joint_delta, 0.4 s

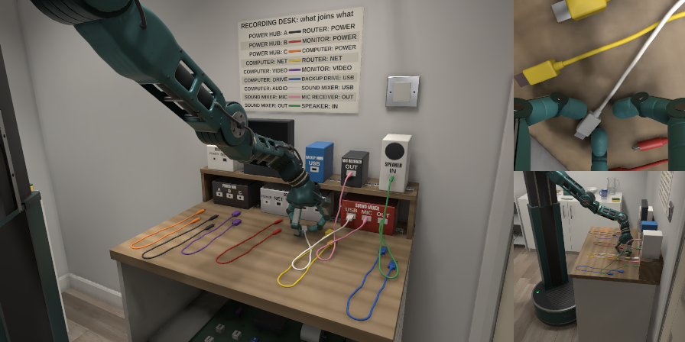R joints -46 45 27 -41 -54 -105, 498 352 2, 0 0 -100, -99 16 0, 32, tips 0 -24 136, 21 12 137, -21 12 136. Torso joints 730. Base. Camera 213 -501 430, 17 95 -26, 98 -18 -2

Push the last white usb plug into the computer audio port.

R493460632534425438501t500500500i500500500m500500500 B500500500
